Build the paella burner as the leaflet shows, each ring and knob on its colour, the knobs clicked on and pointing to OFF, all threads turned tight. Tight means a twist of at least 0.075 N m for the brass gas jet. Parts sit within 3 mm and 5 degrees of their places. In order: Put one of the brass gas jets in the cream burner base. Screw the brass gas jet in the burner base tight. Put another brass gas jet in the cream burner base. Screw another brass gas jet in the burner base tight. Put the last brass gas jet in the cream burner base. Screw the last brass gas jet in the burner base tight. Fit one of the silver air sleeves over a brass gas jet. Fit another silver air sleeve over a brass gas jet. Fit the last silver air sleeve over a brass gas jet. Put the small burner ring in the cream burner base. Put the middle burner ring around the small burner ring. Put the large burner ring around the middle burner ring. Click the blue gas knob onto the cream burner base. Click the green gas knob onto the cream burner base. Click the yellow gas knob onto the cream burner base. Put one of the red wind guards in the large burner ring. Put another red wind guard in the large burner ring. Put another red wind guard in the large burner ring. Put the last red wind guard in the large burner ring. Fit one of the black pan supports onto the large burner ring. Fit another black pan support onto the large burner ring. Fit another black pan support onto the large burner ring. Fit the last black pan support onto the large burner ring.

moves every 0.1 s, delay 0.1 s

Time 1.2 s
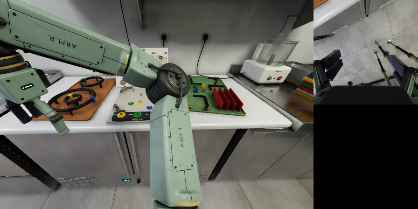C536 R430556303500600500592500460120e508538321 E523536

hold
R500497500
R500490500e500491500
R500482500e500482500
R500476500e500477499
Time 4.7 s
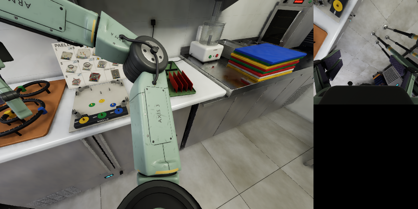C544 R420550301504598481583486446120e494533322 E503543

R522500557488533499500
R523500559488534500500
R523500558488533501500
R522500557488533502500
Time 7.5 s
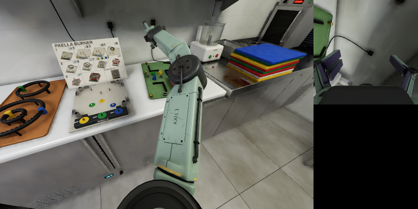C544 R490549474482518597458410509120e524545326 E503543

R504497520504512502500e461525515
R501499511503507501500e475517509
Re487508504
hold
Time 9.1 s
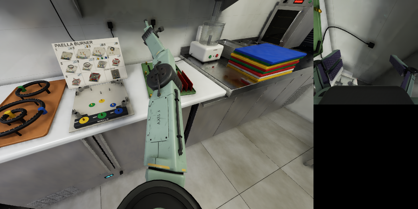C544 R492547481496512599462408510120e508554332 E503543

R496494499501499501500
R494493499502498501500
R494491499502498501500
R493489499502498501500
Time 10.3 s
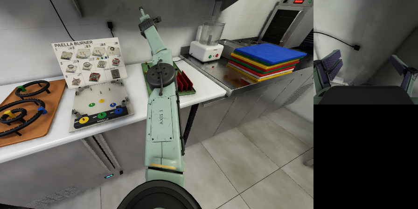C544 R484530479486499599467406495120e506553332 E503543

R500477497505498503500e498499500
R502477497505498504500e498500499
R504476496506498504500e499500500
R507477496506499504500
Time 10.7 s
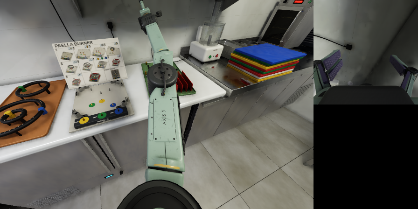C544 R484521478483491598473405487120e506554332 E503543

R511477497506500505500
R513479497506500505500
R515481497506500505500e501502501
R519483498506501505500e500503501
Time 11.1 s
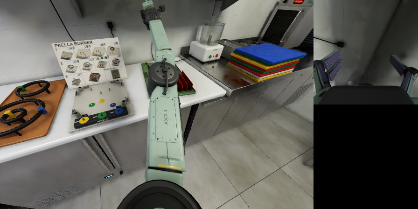C544 R489511476483482597479405478120e506552331 E503543

R522488499505502505500e500501501
R524490499505503505500e501500501
R525493500504503506500e502500500
R527497501503503506500e502500500
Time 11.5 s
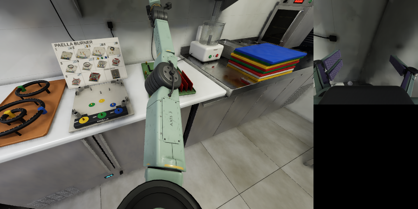C544 R498505475488473596485405472120e506553332 E503543

R529502502503504507500
R529507503502504507500
R529510504501504506500
R528514504500504506500
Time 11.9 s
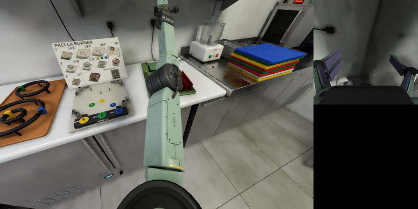C544 R511507476496469595493405469120e508553332 E503543

R527518504500505506500
R524521505499505506500e503503499
R520520504499504506500e505501501
R518518503500504507500e506500501
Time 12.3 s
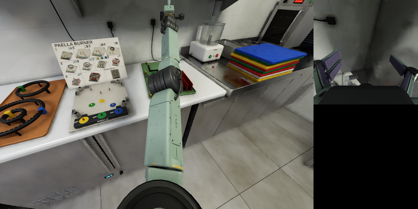C544 R520513477503469595499405469120e509555332 E503543

R516517503500505508500e505501500
R510506501501505507500
R504495498501504505500
R502488496502503504500e500494498
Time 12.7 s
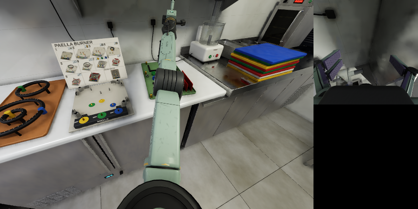C544 R526517478512469594506405468120e511555332 E503543

R502487495501504505500e500497499
R501491496500504506500e498497499
R499493497499503505500e497496499
R498495498498503504500e497497500
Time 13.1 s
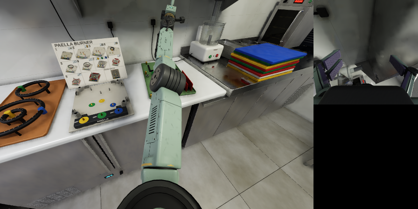C544 R526512476519469593511406467120e510553331 E503543

R497497499497502504500e497498500
R497499499496502503500e496498500
R498499499495502501500e496500499
R499498499495501498500e495499500
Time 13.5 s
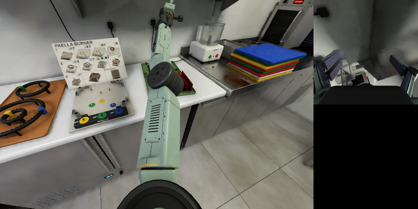C544 R525512476524475594514405471120e509552331 E503543

R501499499495501496500e494499500
R503502499495502495500e494500500
R503504500494502494500e494500500
R503506500494501493500e494498500
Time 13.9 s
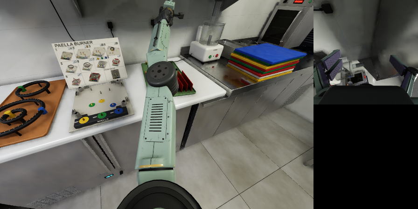C544 R526512475524481595508403478120e506552331 E503543

R502508501494501493500e494500500
R498514503493500493500e493500500
R496516504493499493500e492500500
R494517504493498493500e492500500
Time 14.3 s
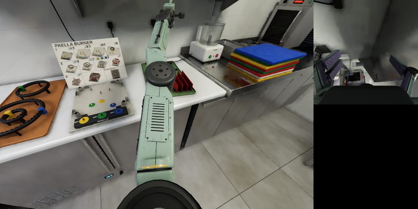C544 R526516476523488596498401488120e504552331 E503543

R492519504493498493500e492499500
R489520504493498493500e492499499
R486520504494497493500e491500500
R485521504494496494500e492499499
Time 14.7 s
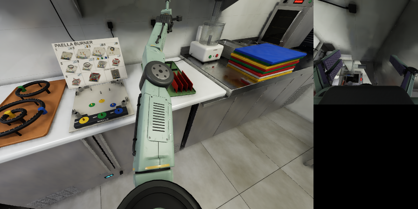C544 R522524478519495598488401498120e501552331 E503543

R483520504494496494500e494499499
R481519504494495494500
R480520503495495494500
R480519503495495494500
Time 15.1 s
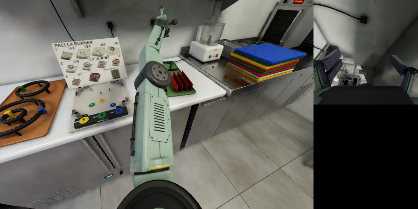C544 R514533480512502599479402505120e498552331 E503543

R478517502496495495500
R479516501496495495500
R479515501497495495500
R481512501497496496500
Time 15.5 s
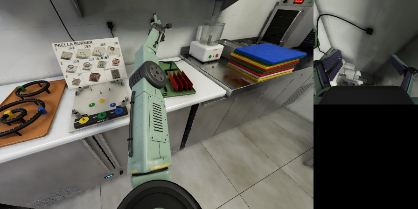C544 R505540481505507600470405509120e494551331 E503543

R482511500497496497500
R483510500498496497500e498496498
R484508500499496497500
R487507500499497497500
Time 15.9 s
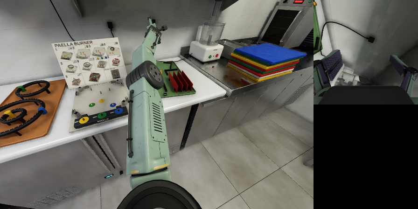C544 R497545481500510599465407510120e492551331 E503543

R490506500498497498500
R491505499
R495503499500499499500
R496501500500499499500
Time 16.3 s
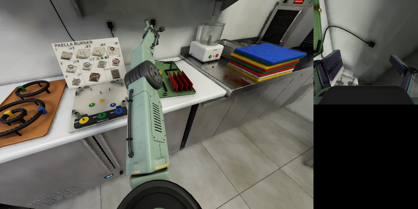C544 R493547481497512599463408510120e491550330 E503543

hold
hold
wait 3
R501500500
hold
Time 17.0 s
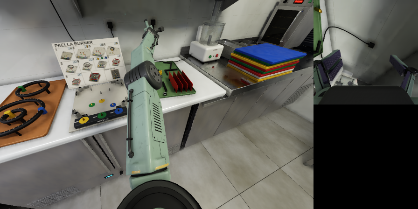C544 R492547481497512599462408510120e491551330 E503543

R501500500
hold
hold
R500507493496500500500
R500517484491500499500
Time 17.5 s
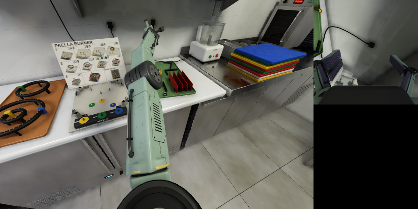C544 R493548481496512599462408510120e491550330 E503543

R500528469483499499500e471466479
R502540456477500499500e458470475
R504546439471501498500e448477471
R506552421465501498500e445486470
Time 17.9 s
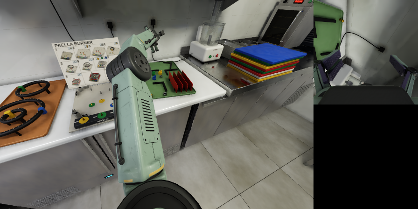C544 R493559469496533594461413529120e480537322 E503543

R507549406462501498500e444499471
R508547394460501498500e444516476
R507538387460501498500e446534484
R506528379459500498500e453545490
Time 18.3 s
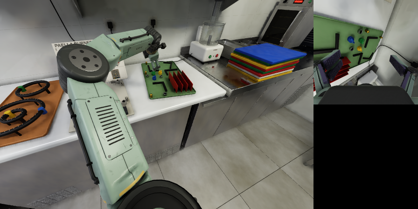C544 R495580431497575566459439568120e456535310 E503543

R504516383462500498500e467530488
R504508393465500498500e480507484
R504502413471500499500e489497486
R503498444480500499500e495497492
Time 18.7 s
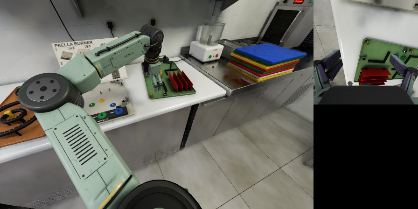C544 R497589381499598519458482589120e440546302 E503543

R502498469488500499500
R501499488494500499500
hold
R500500500
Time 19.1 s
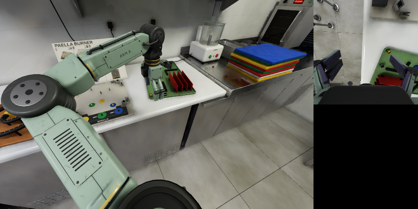C544 R497588365499600502458498591120e438545299 E503543

hold
B503500503
B512498511
B525497523
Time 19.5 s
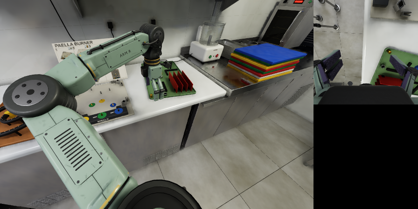C544 R497588365500600501458499591120e438546300 E503543

B538496535
B548495544
B556495551
B561495555
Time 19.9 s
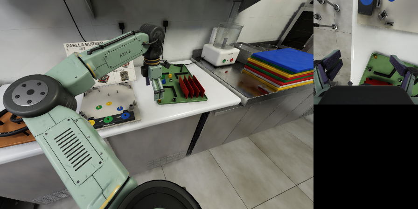C544 R497588366500600501458499591120e438546300 E503543

B565494559
B564494558
B562495557
B557495553
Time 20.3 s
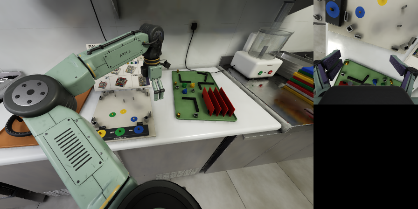C544 R497588365500600500458500591120e438546299 E503543

B549496546
B540496538
B529497527
B517498516
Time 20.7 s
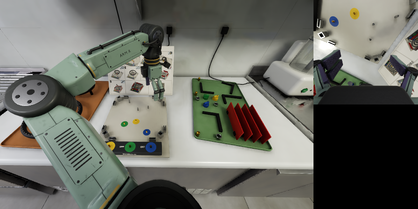C544 R497588365500600500458500591120e438546299 E503543

hold
hold
hold
hold
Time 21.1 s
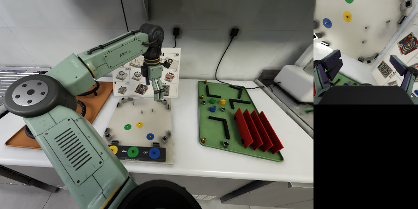C544 R497588365500600500458500591120e438546300 E503543

hold
hold
hold
R504500496500502500500
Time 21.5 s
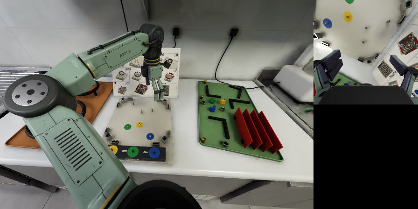C544 R497588365500600500458500591120e438546300 E503543

R510500491500505500460
R520500483500510500460
R529500475500515500460
R537501467500519500460
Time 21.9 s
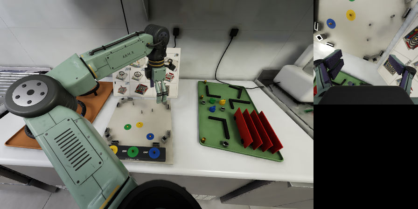C544 R503588360500600501468499595112e438546300 E503543

R543502463500522500460e507498507
R544508462499522500460e511498511
R546515460499523500460
R546526459499524500460
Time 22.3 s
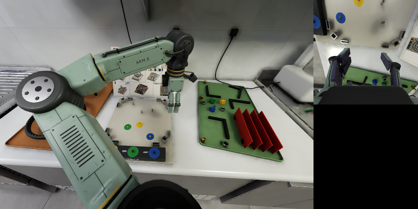C544 R521591344499600501500499600077e441545303 E503543

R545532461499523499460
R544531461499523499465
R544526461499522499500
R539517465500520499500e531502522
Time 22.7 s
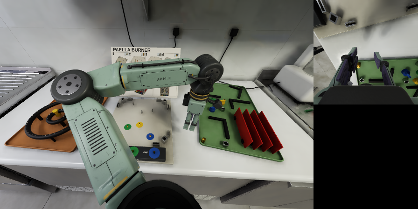C544 R540603327500600501534499594041e449549313 E503543

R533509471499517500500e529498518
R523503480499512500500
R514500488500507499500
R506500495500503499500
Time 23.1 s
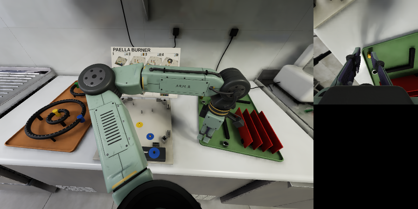C544 R552607315499600500554500584028e462549321 E503543

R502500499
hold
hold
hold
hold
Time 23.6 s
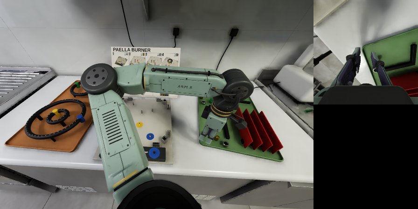C544 R553607315500600500555500583028e463549321 E503543

hold
R503500500500505500500
R506500501500512500500
R512500503500522500500
R517500504500531500500
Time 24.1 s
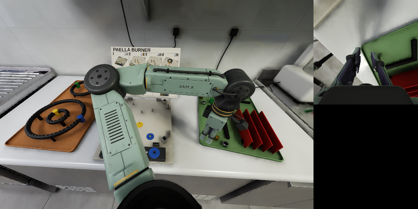C544 R555607315500600500565500576028e465550322 E503543

R521500504500539500500
R523500505500543500500e526513514
R522500505500540500500e524512512
R520500504500536500500e522511510
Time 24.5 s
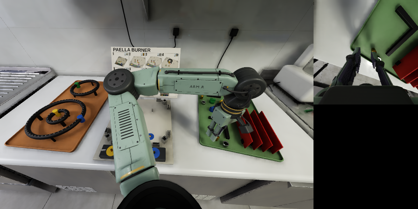C544 R564607317500600500596500528028e474556328 E503543

R514500503500526500500e515507506
R508500502500517500500
hold
R501500500501502500500
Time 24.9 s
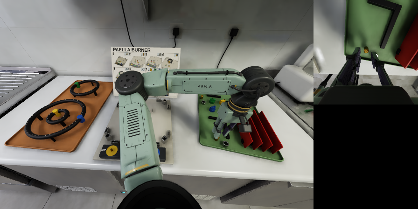C544 R569606318500600499600500494028e481560331 E503543

hold
hold
hold
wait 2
R500507500
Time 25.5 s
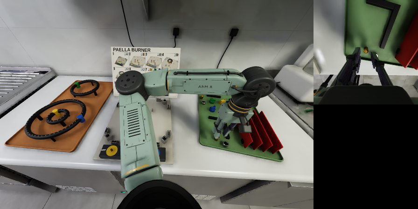C544 R569607318500600500600500494028e481560331 E503543

R500514501499500499500
R500519501
R500520500
R500515500
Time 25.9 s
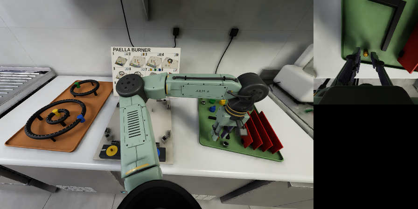C544 R570613318500600499600500494028e481563332 E503543

R500509500
hold
hold
R500500500500500500472
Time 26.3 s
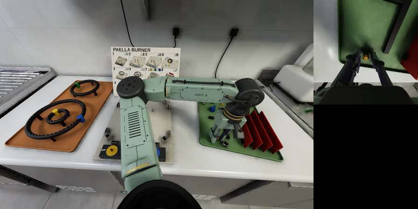C544 R570616318501600499600499494028e480565332 E503543

hold
hold
hold
hold
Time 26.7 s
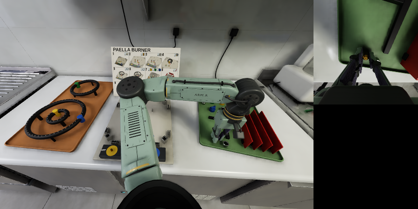C544 R570616318501600499600499494014e480565332 E503543

hold
hold
hold
hold
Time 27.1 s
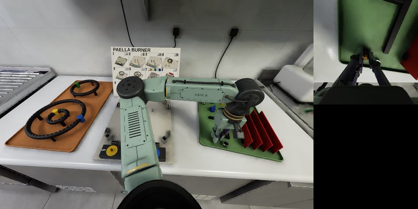C544 R570616318501600499600499494013e480565332 E503543

hold
R500495500
R500489500
R500483500
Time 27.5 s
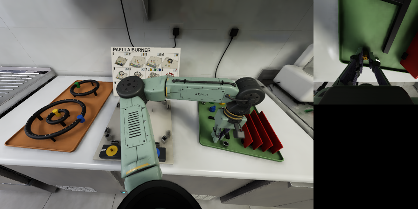C544 R569615318500600499600499494013e480565332 E503543

R499479500
R495480501500497500500e495486496
R488484503500493500500
R475491505500485500500
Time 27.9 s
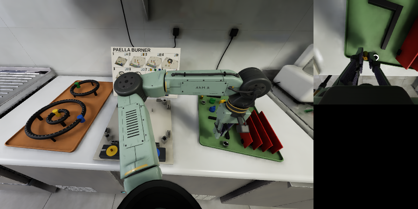C544 R568607319501600500600499497013e480561331 E503543

R463497508500478500500
R451500511500471500500
R444500512500467501500
R440500513500464501500e443496464
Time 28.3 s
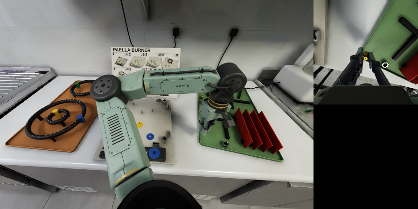C544 R550606323501600500594499533013e464560325 E503543

R439500513499464501500
R439500513499463501500
R439500513500463501500
R439500514500464501500
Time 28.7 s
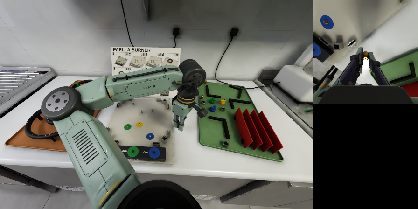C544 R524605328501600500564500577013e440559309 E503543

R439500514500464500500e466499452
R438500514500463500500e470498451
R440500513500464501500e476496454
R447500511500468501500e486482457
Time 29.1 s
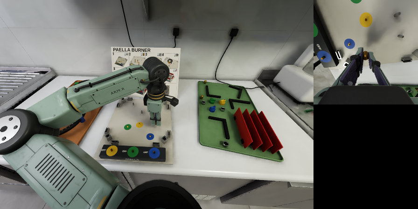C544 R498605335501600500514500599013e424560288 E503543

R455500510500473501500e492478464
R467499507500481501500
R481500504500489501500
R491500502501495501500
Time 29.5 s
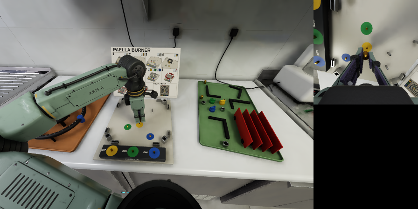C544 R481605338501600500479500598013e419555273 E503543

hold
R500500500500500500500
R501500501
hold
